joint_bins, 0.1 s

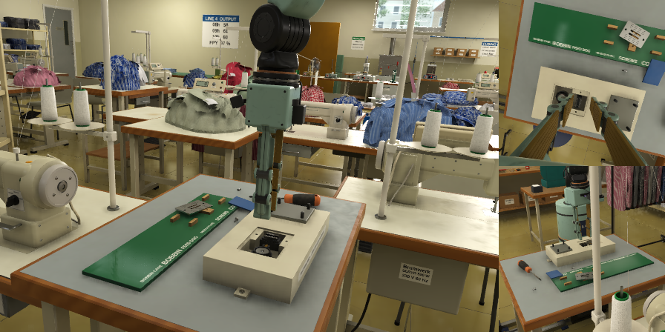R joints 22 30 120 4 31 -31, 620 -229 116, 0 4 -100, 9 -99 -4, 45. Torso joints 153. Base. Camera 377 505 417, 35 -90 -28, -93 -38 5

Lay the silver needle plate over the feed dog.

130 132 117 133 136 103 92 128 128 128 128
